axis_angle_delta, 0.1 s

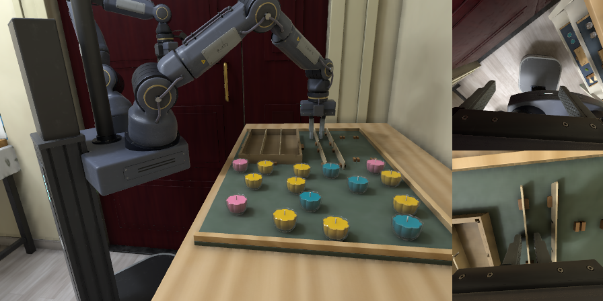R 567 -370 876, 1 0 -100, 64 -77 0, 21. L 308 163 1097, 0 0 -100, 0 -100 0, 110. Base. Camera -286 -938 1166, 59 74 -32, 77 -63 -5

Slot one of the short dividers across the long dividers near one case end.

right position: 0.0 0.0 0.0; gripper: 0.1
base: 0.0 0.0 0.0
